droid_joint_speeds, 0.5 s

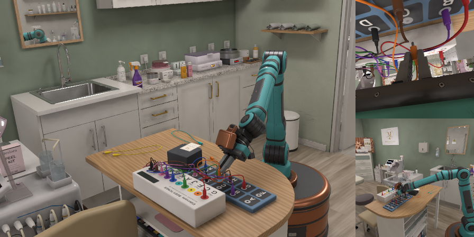R joints -22 10 102 -55 28 68, 871 237 97, 81 -8 -59, 10 100 -1, 12. Base. Camera 1858 1048 740, -65 -69 -32, -71 70 -6

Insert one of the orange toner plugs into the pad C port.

[0.00, 0.04, 0.08, -0.21, -0.06, 0.23, 1.00, 0.000, 0.000, 0.000]
